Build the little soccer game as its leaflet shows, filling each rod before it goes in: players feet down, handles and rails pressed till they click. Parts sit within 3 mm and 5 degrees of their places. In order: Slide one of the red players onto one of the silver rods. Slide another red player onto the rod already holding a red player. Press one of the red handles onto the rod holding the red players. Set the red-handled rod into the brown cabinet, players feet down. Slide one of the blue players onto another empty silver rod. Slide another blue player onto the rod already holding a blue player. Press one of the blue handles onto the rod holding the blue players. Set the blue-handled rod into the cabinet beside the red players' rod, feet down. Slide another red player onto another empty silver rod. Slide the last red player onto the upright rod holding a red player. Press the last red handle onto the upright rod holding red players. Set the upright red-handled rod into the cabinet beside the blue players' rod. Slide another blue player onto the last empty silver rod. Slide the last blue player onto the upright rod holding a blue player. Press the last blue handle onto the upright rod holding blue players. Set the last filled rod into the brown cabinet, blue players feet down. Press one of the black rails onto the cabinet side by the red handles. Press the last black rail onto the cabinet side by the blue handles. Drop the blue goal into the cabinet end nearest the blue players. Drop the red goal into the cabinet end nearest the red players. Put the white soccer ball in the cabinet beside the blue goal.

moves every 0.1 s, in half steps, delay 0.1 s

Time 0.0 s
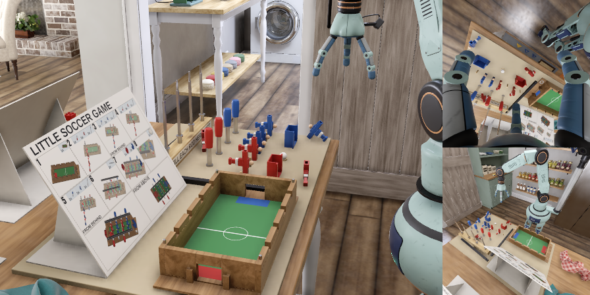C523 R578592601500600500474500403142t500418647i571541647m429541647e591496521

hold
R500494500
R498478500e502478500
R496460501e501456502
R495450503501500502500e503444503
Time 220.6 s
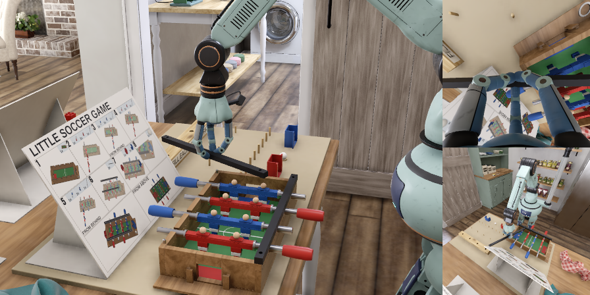C523 R490632554499600504516504401008t500491643i506500645m481509646e553510538

R495490439500540502500
R495492439500538500500
R493494438500538500500
R491498438500540502500
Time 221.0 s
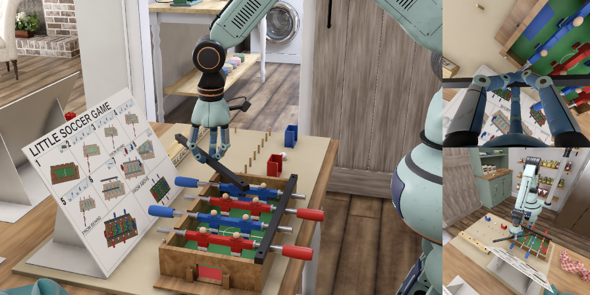C523 R489630541499600504487504401008t500491643i506500645m481509646e553508532

R491500438500540502500
R491504438500540502500
R489506437500540502500i469492476m535483475
R486510441500540502500
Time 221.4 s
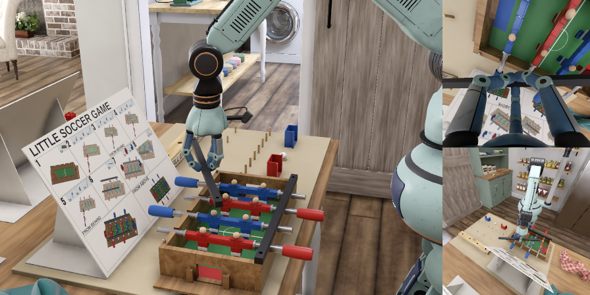C523 R487630527499600505458504409008t500491643i506500645m481509646e552509525

R485512445500540502500
R482516448500538502500
R481518452499536504500
R484516467501528504500t500514492i468492475m534484475
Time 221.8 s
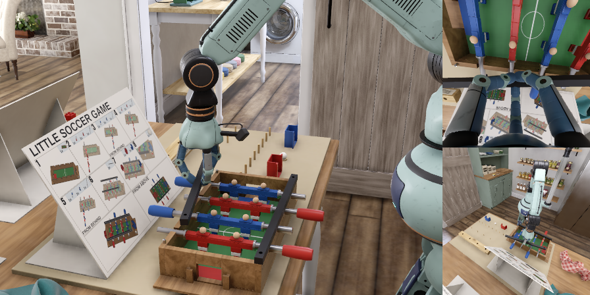C523 R484632515499600505433503426008t500491643i506500645m481509646e549512518

R491510479500518502500
R496506491
R499502498500502500500
hold
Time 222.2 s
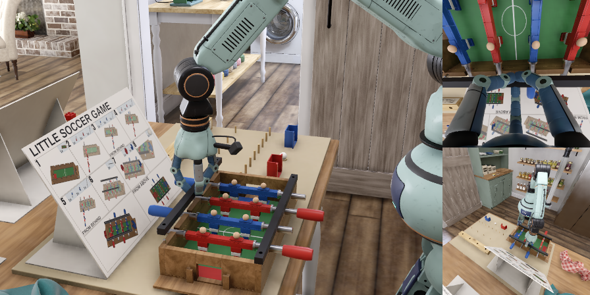C523 R481635509498600505423502437008t500491643i506500645m481509646e547515516

hold
R500510500502500500500
R500520500t500513492i468493475
R498516500
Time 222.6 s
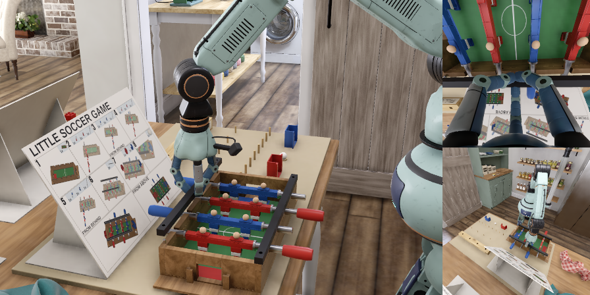C523 R481637509498600506422503437008t500491643i506500645m481509646e546517515

hold
R500500500
hold
hold
R502500500502500499500t500512493i468494475m535483474
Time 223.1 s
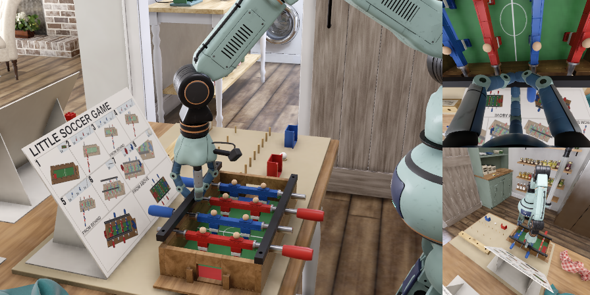C523 R481638509498600507422503437008t500491643i506500645m481509646e546517515

hold
hold
R500500500502500500500
hold
